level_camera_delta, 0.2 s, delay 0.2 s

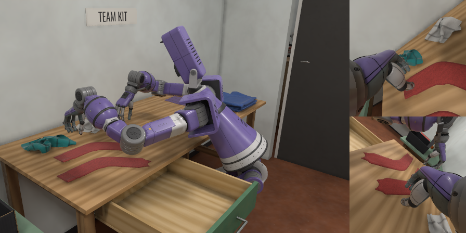R -236 565 1466, -1 100 0, -54 -1 -84, 35, tips 15 22 124, 21 72 125, 4 72 125, -12 72 121. L -437 565 1304, -1 100 0, 80 1 -60, 35, tips 15 -21 124, 21 -72 125, 4 -72 125, -13 -72 121. Base. Camera 1491, 1 35 94, 100 -3 0

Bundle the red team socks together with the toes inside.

R507526464501466499501t500500500i500500500m500500500r500500500 L479526476500513499501t500500500i500500500m500501499r500500500 B500500500
